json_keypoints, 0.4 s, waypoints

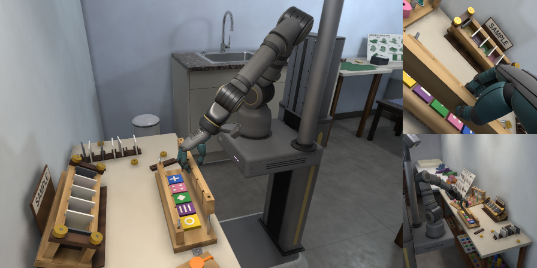R 371 238 129, 0 1 -100, 100 -1 0, 13, tips 13 26 104, 20 52 105, 6 52 105. Base. Camera 532 837 540, -27 -86 -44, -96 29 1
{"arm": {"points": [371.0, 237.2, 249.1, 354.6, 238.1, 129.1, 387.6, 237.9, 129.1], "thumb": [12.9, 26.0, 104.2], "index": [20.1, 51.5, 105.3], "middle": [5.5, 51.7, 104.8]}, "base": [0.0, 0.0, 0.000]}

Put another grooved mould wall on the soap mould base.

{"arm": {"points": [369.5, 236.3, 242.1, 360.6, 238.1, 122.0, 380.6, 237.9, 122.2], "thumb": [15.9, 52.2, 93.2], "index": [17.1, 36.5, 99.3], "middle": [4.6, 39.9, 99.1]}, "base": [-0.1, -0.4, 0.000]}
